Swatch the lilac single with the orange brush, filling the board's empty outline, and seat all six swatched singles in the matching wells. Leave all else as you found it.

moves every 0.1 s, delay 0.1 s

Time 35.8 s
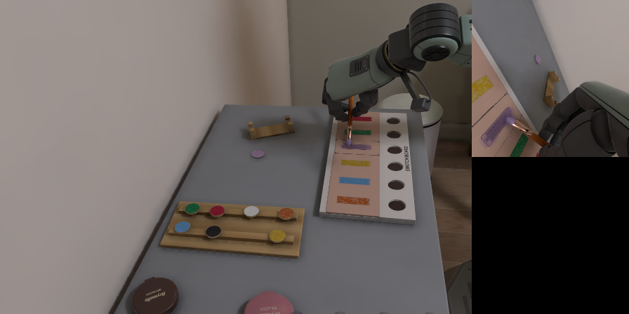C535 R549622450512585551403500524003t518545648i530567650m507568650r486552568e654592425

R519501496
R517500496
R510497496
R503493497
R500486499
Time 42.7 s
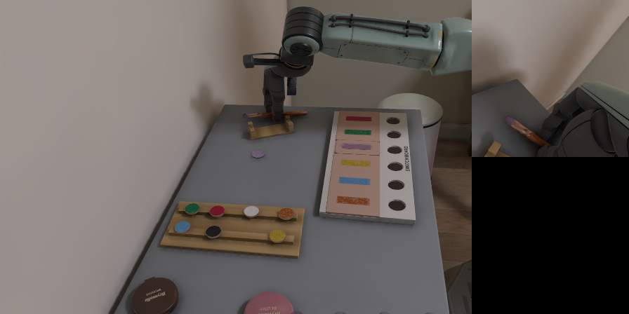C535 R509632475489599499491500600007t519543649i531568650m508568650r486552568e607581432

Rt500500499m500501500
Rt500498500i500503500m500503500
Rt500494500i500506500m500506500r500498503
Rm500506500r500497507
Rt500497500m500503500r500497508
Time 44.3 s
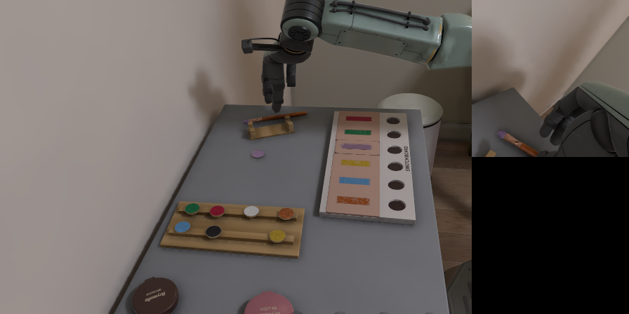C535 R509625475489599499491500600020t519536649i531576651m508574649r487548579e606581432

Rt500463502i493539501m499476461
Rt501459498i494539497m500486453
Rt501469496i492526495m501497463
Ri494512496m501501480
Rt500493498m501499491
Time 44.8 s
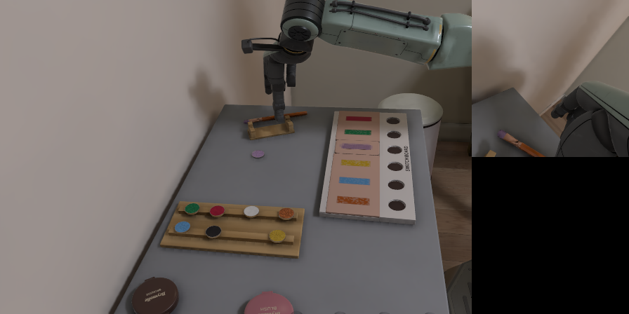C535 R509624475489599499491500600080t520489648i521623649m507554594r487548579e606581432

hold
Rm500500498
hold
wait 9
R497499494500496500500t500506501i500499500
R495499487501491500500t500510501i500496500
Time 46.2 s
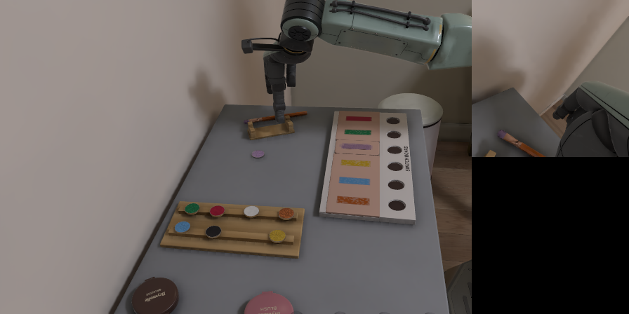C535 R508624474489599499489500599079t520488648i520620650m508553589r487548579e606581432

R493500480501486500500t500512501i500493500
R491500476501483499500t500511500i500494499
R490500475501482499500t500511500
R490500474501482500500t500511500i500495499
R490500475501482500500t500510498i500492500
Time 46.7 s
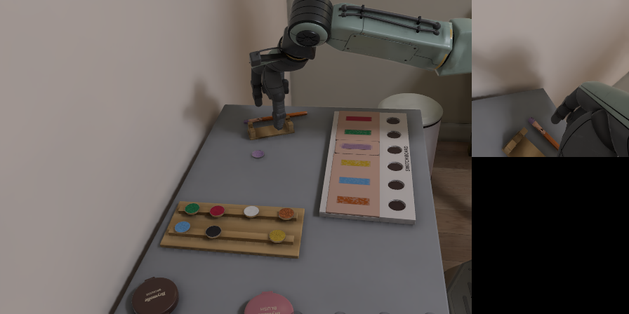C535 R503624461491600498459498591055t520506648i520609650m508553589r487548579e609582429

R490500474500482500500t500510491i500490496
R491500475500482500500t501511483i500489490
R491500475501482500500t502509483i501490485
R490500474501482500500t502507489i502491485
R490500474500482500500t501507495i502491490
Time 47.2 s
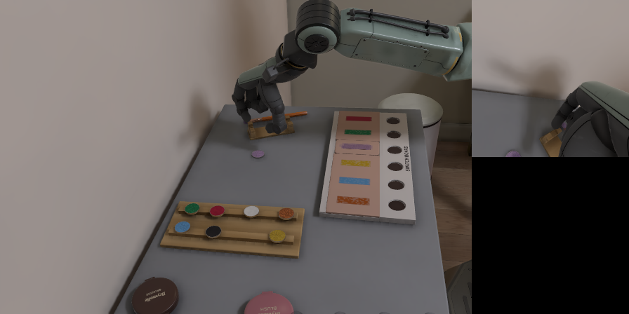C535 R498624447493600497430497572030t522523630i521591635m508553589r487548579e611583427

R490500475500482500500t500506499i502491496
R490499475501482500500t500506499i501491499
R490499475501482500500t500506500i501495500
R490500475500482500500t500498500i500497499
R490500475500482499500t500501499i501493498m500500498r500500498
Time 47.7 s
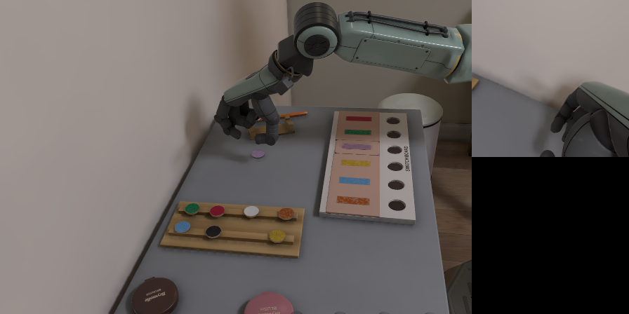C535 R492624433495600497410497543016t522531629i523580630m508553589r487548579e609582425

R490500474501482499500t500499500i500499500m500500501r500500501
R490500474501481500500t500503500m500500501r500500501
R491500474500482500500t500502500i500499500m500500501r500500501
R491500475500482500500t501507498i501494498m500500496r500500497
R490499475500482500500t500502500i500501500m500500499r500501500
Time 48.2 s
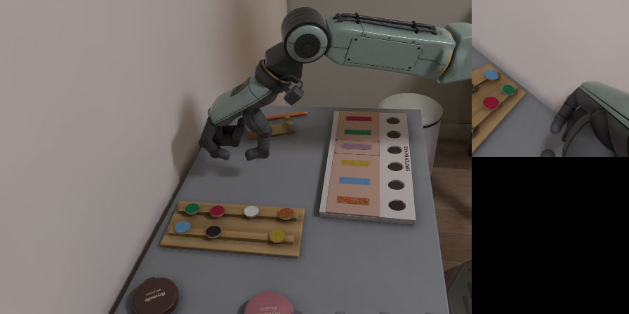C535 R486624418497600498400497509012t522533628i524576629m508552589r487548579e604580424

R490500475500482500500m500500501r500500501
R490500475501482500500
R490500474501482499500
R490500474500482499500
R491503475500482500500
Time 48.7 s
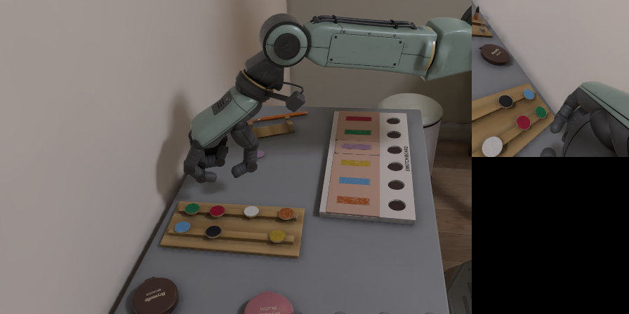C535 R481625404499600499403499474013t522534629i523579630m508552589r487548580e595574422

R491505477500483500500
R493508481500485500500
R495509486500488500500
R498506493500493500500
R499501498
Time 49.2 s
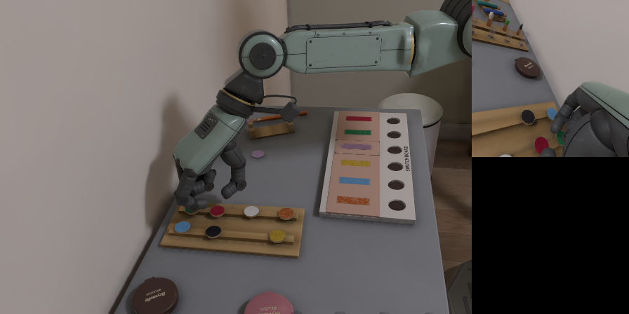C535 R477628395500600500413500451013t522534629i523579630m508552589r487548580e587568420

hold
hold
R500506500
R499512500
R500512500
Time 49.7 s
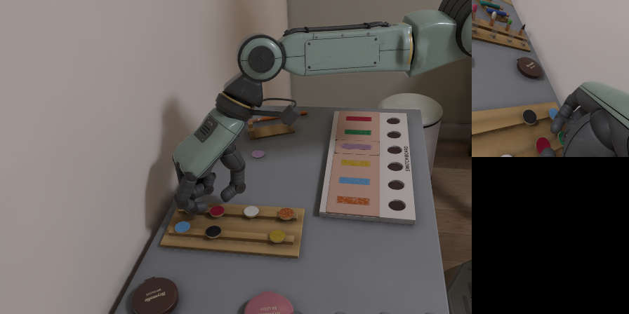C535 R477631395500600500413500451013t522534629i523579630m508552589r487548580e587568420

R500507501
hold
R500500500
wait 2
Rt500503500i500497500
Rt500505500i500496500
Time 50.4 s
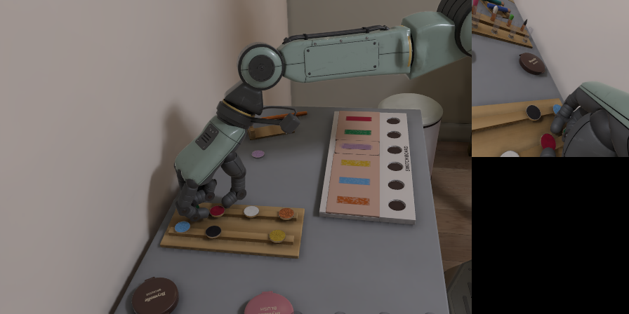C535 R477633395500600500413500451012t522534629i523579630m508552589r487548580e587568421

Ri500496500
Ri501495500
Rt500497500i500499500
Rt500500499i500498499m500500498r500500498
R500498500m500500496r500500496
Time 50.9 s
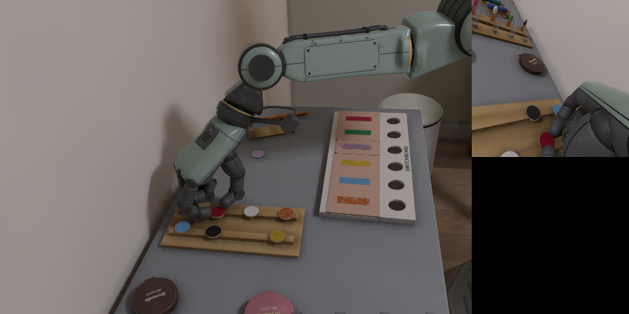C535 R477633395500600500413500451008t522536628i524575630m508553588r487548579e587568421

R500494500t500503499i500497499
R505490503m500500496r500500496
R513487508m500500496r500500497
R522489516t501504499i501496499m500500496r500500497
R533494523m500500496r500501497
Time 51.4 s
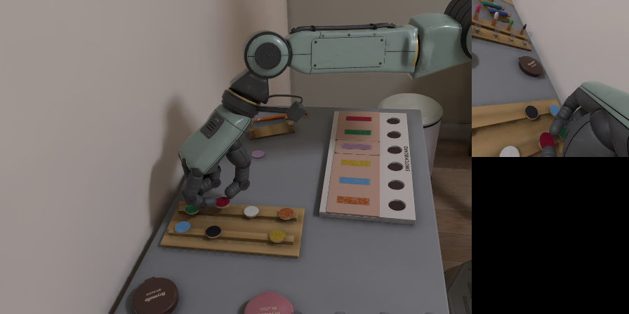C535 R482628399499600500413499451008t522536629i524575631m508553582r487548574e593572422

R541499528m500500496r500501497
R543500530t500504498
R543501530m500501498r500501498
R543501530
R543501530
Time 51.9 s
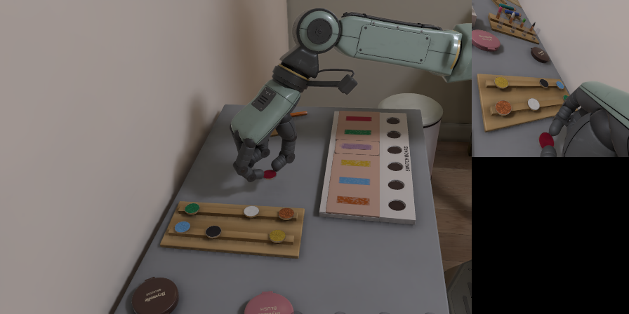C535 R505627414499600499413499451008t522537629i524575631m508553578r486550570e615585428

R543501531
R544501530
R544501530
R543501530
R543501530
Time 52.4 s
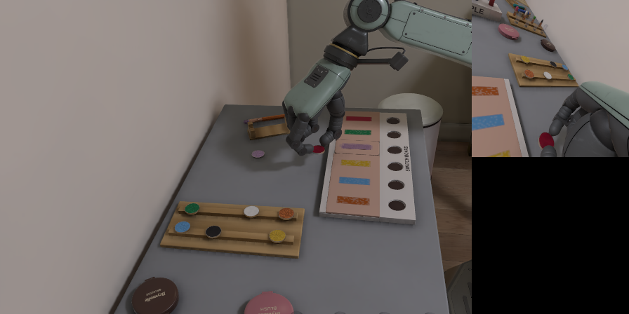C535 R529627430499600499413499451008t522537629i524575631m508554578r486550570e635591429

R543501530
R543501531
R543501531
R543502530
R542502529
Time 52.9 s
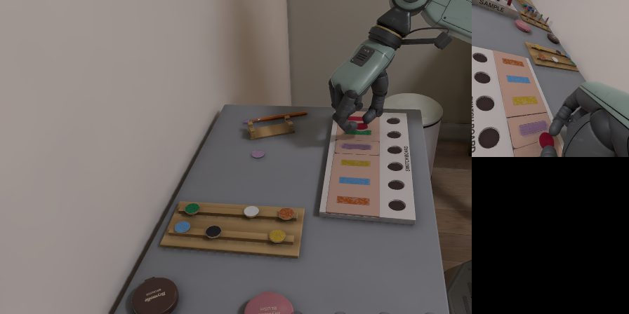C535 R553627447499600499413498451008t522537629i524575631m508554578r486550570e651592426

R540503528
R533504523
R523506516
R513506509
hold
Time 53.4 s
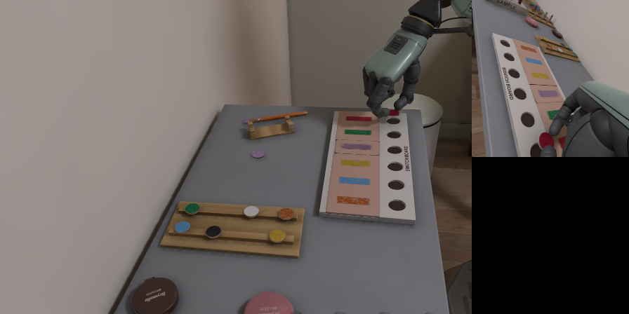C535 R569629457499600499413499451008t522537629i524575631m508554578r486550570e656592422

hold
hold
R500507502
R500513504
R499512503
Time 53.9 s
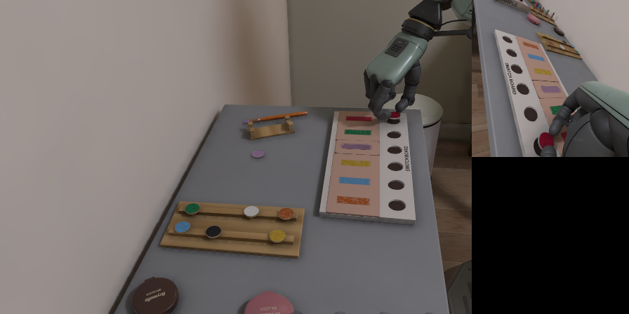C535 R569632458500600499413500451008t522537629i524575631m508554578r486550570e656592422

R499507501
hold
hold
hold
Rt500502500i500498499
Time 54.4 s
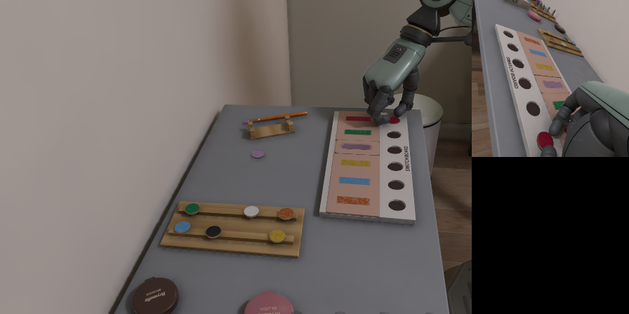C535 R569634458500600500413500451008t522537628i524574631m508554578r486550570e656592422

Rt501500500i500499500
Rt500499500i500501500
hold
Rt500498500i500502500
Rt500496500i500505500m500499505r500499504
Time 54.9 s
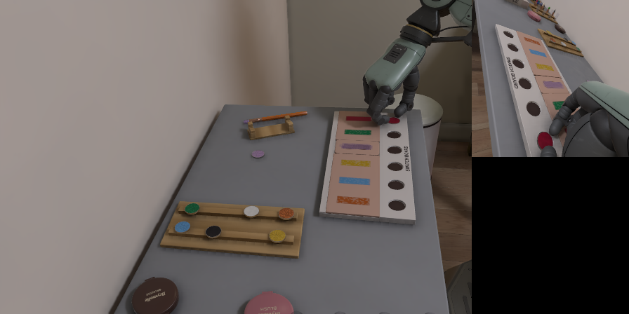C535 R569634458500600500413500451010t522535629i524576631m508554578r486550570e656592422

Rt500498500i499504499m500500507r500499506
Rt500499500m500500507r500499507
R499497499m500500506r500499506
R496491499m500499505
R485489497
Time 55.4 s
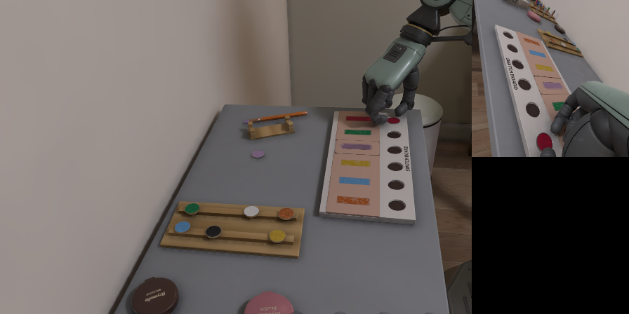C535 R568632458500600500413500451013t522534629i523580630m508553588r487548579e656592422

R470491493r500500501
R457495489
R450498488
R447500487
R446500487
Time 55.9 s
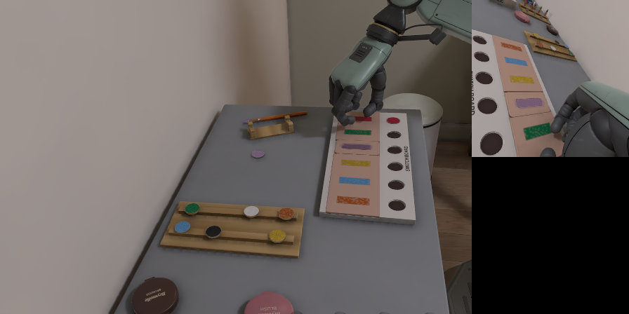C535 R542630452501600500413501451013t522534629i523580630m508552589r487548580e642591431

R447499487
R447499487
R446500487
R446500487
R448501487
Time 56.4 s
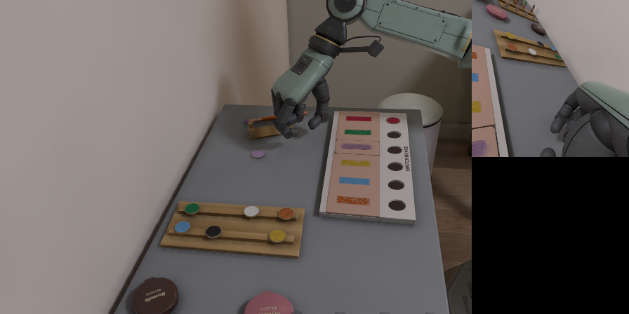C535 R515630445501600500413501451013t522534629i523580630m508552589r487548580e619586437

R450502488
R458504490
R472507494
R485507497
hold
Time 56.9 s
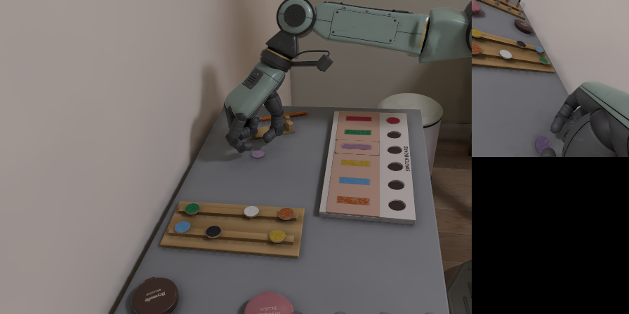C535 R496632441501600500413500451013t522534629i523580630m508552589r487548580e603578438

hold
hold
hold
R500507500
R501512500
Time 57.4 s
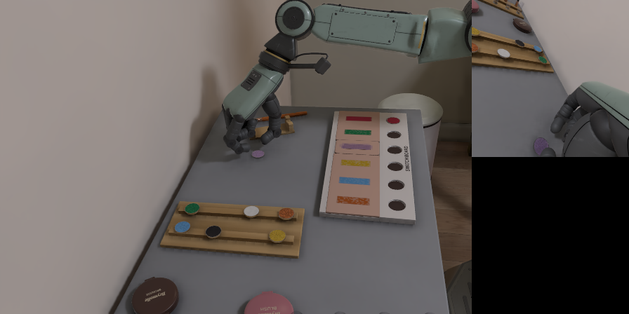C535 R496635441500600500413500451013t522534629i523580630m508552589r487548580e603578438

R501511499
R500507500
hold
hold
hold
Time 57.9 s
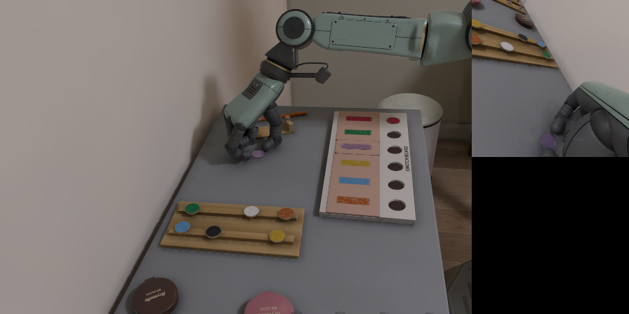C535 R496637441500600500413500451013t522534629i523580630m508552589r487548580e603578438

Rt500503500i500497500
Rt500505500i501495500
hold
Ri501495500
Rt500498500i500499500
Rt500500499i500497499m500500498r500500498
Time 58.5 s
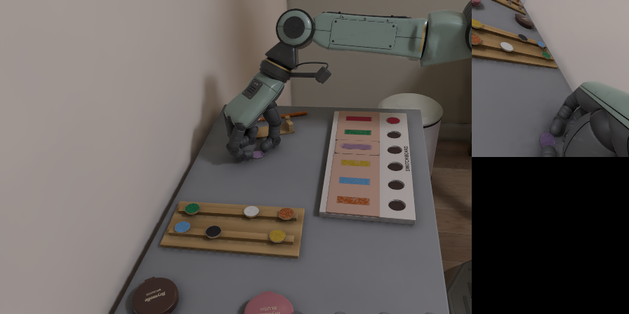C535 R496637441500600500413500451008t522537629i524575631m508552589r487548580e603578438

R500498500t500501498i500498498m500500496r500500496
R500494500t500503499i500496499
R504487499m500500496r500500496
R511479498500498500500m500500496r500500497
R524479497500497500500t501504498i501496498m500500496r500500497
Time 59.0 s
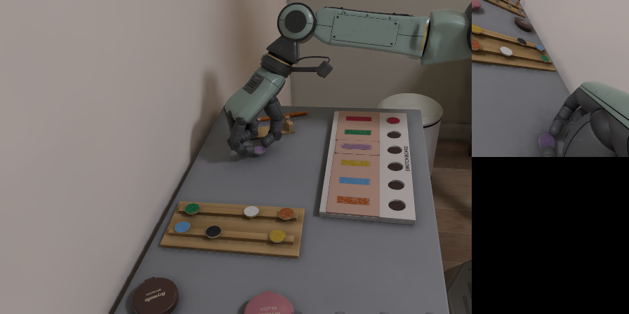C535 R498631441499600500414499450008t522536629i524574631m508552583r487548574e605579438

R540486495500497500500m500500496r500501497
R551494493500497499500m500500497r500501497
R554498492500496499500
R555500491500495499500t500504499m500501498r500501498
R555501492500496499500
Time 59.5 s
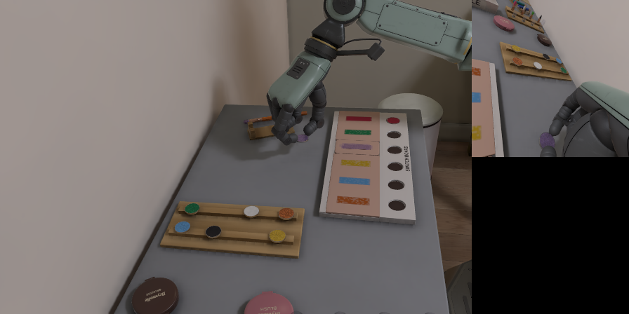C535 R524627437499600500417499444008t523536629i524574631m508553579r487549570e627589433

R555501493499496499500
R555501492499496499500
R554502492500496499500
R552503492500496498500
R543504493500496498500
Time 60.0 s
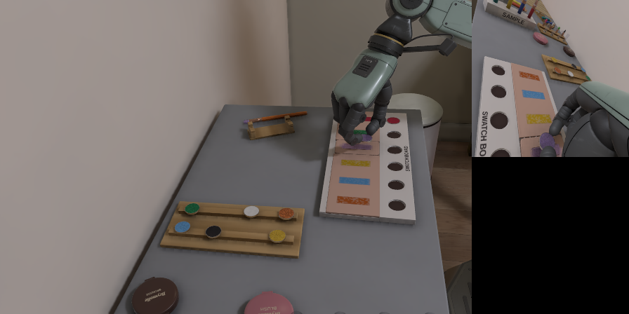C535 R556628432499600500422499438009t522536629i524574631m508553578r487550569e653592425

R530506496
R516506498500499499500
R506503499
hold
hold
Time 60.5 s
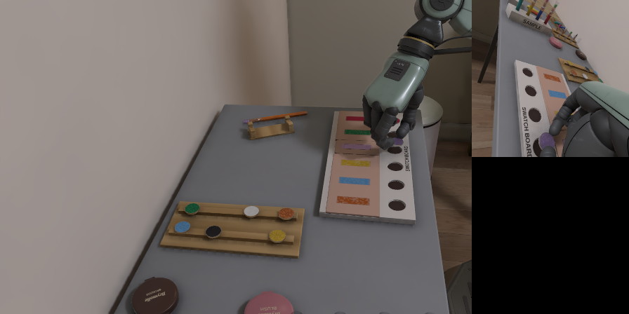C535 R562629431500600500423500437009t522536629i524574631m508553578r487550569e660592422

hold
R499507501
R498513502
R499511502
R500506501
hold
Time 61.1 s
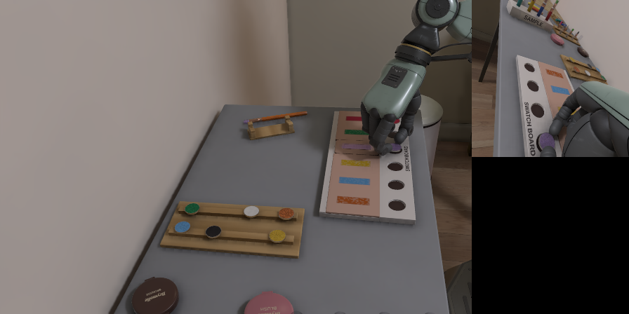C535 R562634431500600500423500437009t522536629i524574631m508553578r487550569e660592422

hold
hold
Rt500502499i500498499
Rt500500499i500499500
Rt500499500i500501500
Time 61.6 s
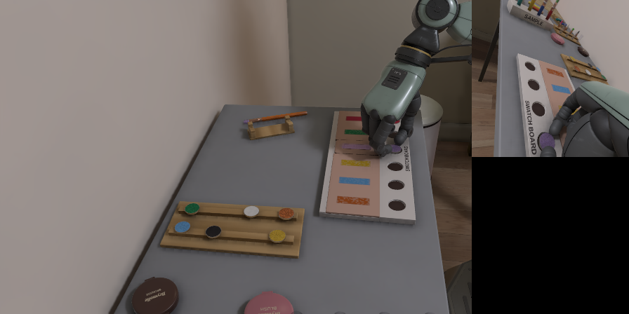C535 R562634431500600500423500437009t522536629i524574631m508553578r487550569e660592422

hold
Rt500498501i500502500
Rt500497500i499505500m500499505r500499504
Rt500498500i499504500m500500507r500499507
Rm500499508r500499507
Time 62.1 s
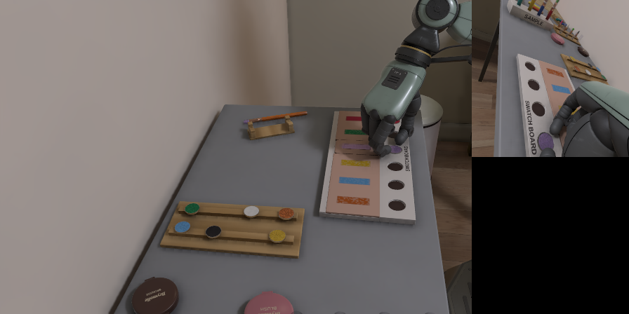C535 R562634431500600500423500437014t522533629i523579631m508553583r487549574e660592422

R500496500m500500506r500499506
R499490499m500500504
R490484495501499501500m500500503
R477482489502499502500r500500501
R465486483503499503500t500501500
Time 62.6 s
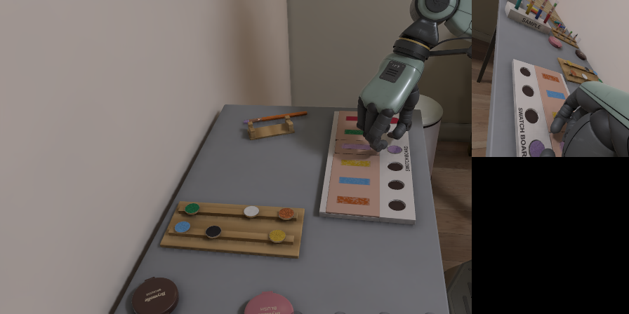C535 R557628429498600502423500436014t522533629i523579631m508552589r487548579e656592424

R456493479503499503500
R452498477503499504500
R451500476503499504500
R450500476503499504500
R450500477504499504500
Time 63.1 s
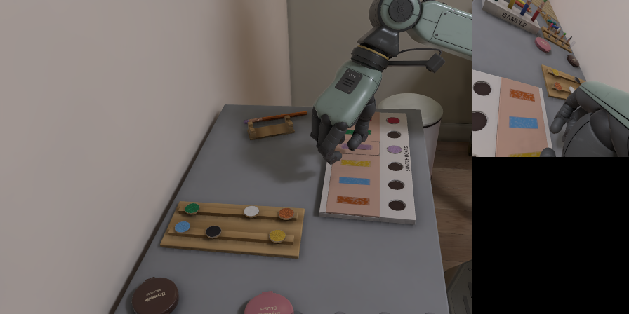C535 R528626416492599509425500434013t522534629i523579631m508552589r487548579e637591427

R451500477504498504500
R451500476503498505500
R450500476503499505500
R451500477503499504500
R451500477503499504500
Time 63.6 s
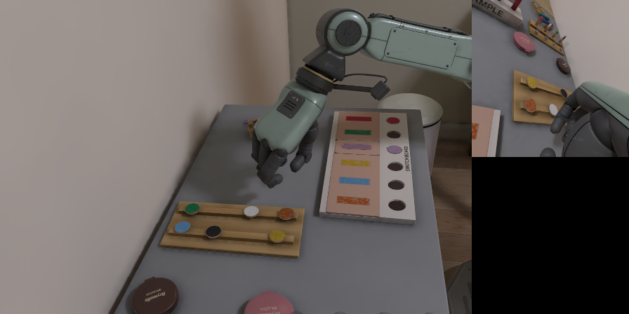C535 R503626405487598515426501432013t522534629i523579631m508552589r487548579e614585423

R450500477503499505500
R451500477503499505500
R452500477503499505500
R455501479503499504500
R461501482503499504500
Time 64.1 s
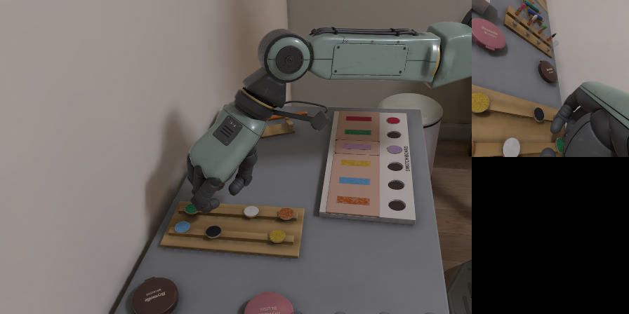C535 R474626392480596522428501431013t522534629i523579631m508552589r487548579e591571417

R465502484503499504500
R472504488502499503500
R480505491501499502500
R490505496
hold
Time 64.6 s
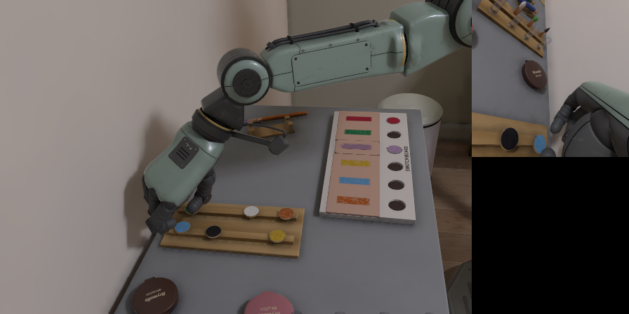C535 R463628386477594524429501430013t522534629i523579631m508552589r487548579e578558412

R500501501500500501500
R500500501
hold
hold
hold
R499500501
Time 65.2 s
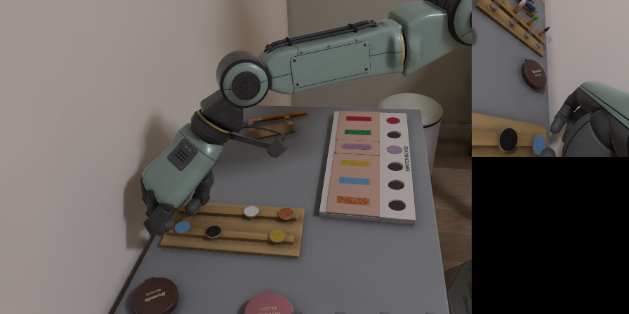C535 R463628387476594524429500430013t522534629i523579631m508552589r487548579e578559412

hold
hold
hold
R501507500
R501512500
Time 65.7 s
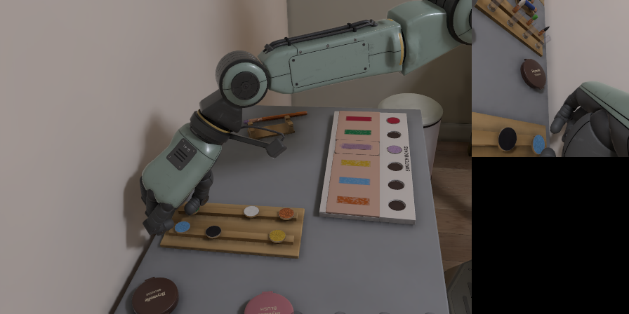C535 R462629387476594524429500430013t522534629i523579631m508552589r487548579e578558412

R500511499
R500507499
R500503500
hold
hold
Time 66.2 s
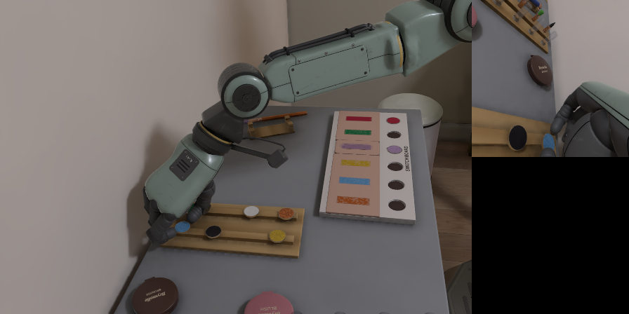C535 R462632387476594524429500430013t522534629i523579631m508552589r487548579e577557412

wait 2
Rt500501500i500498500
Rt500504500i501495500
Ri501495500
Rt500504500i501495500
Rt500499500i500499500
Rt500500498i500498498m500500499r500500499
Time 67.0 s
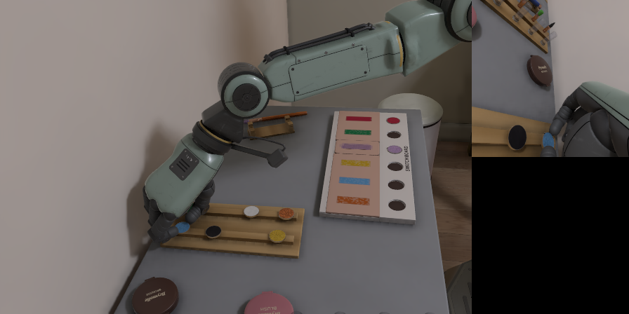C535 R462632387476594524429500430008t522536630i524575631m508552589r487548579e577557412

Rt500502498i500496498m500500496r500500496
R500496500i500497498
R502492500t500504499i500496499m500500496r500500496
R508488502500498500500i501496499m500500496r500500497
R517488504500496500500m500500496r500500497
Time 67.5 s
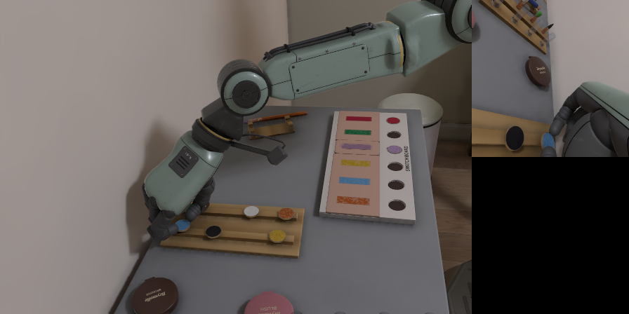C535 R464629387476594524429500429008t522536629i524574631m508552584r487548574e579560412

R527491506500494500500m500500496r500501497
R534496507500493500500
R539499508500493500500m500501497r500501498
R544500508500492499500
R548501510500491499500m500501498r500501498
